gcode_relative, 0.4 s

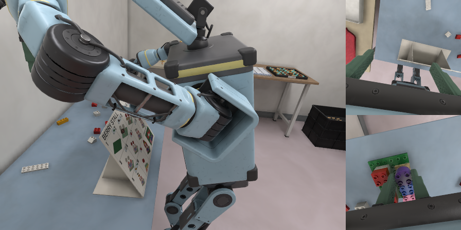R 408 -652 64, 0 0 -100, -100 -4 0, 30. L 465 180 501, 0 0 -100, 2 -100 0, 110. Base. Camera 128 744 681, -1 -88 -47, -99 -4 9

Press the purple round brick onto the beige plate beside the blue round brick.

T1 G91 G1 X0.0 Y1.4 Z-12.3 A0.0 B0.0 C0.0 S0.0
